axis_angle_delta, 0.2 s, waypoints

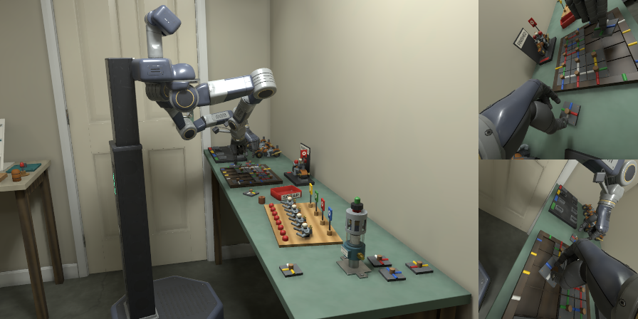R 398 73 83, 0 -2 -100, 37 93 -1, 2, tips 16 35 124, 16 59 125, 7 44 65, -10 43 58, -22 41 53. L 555 250 57, 1 0 -100, -31 95 0, 20, tips 15 -23 125, 15 -71 126, 6 -44 74, -10 -40 66, -21 -39 59. Base. Camera -291 -1614 566, 38 89 -25, 92 -39 -2

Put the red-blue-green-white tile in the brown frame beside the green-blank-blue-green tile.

right position: 0.3 2.6 -0.5; rotation: 0.06 0.05 1.00 6.5; gripper: 0.0; thumb: 0.1 0.7 -0.2; index: 0.1 -0.7 -0.2; middle: 0.0 0.0 0.0; ring: 0.0 0.0 0.0; little: 0.0 0.0 0.0
left position: 0.0 0.0 0.1; thumb: 0.0 0.0 0.0; index: 0.0 0.0 0.0; middle: 0.0 0.0 0.0; little: 0.0 0.0 0.0
base: 0.0 0.0 0.0
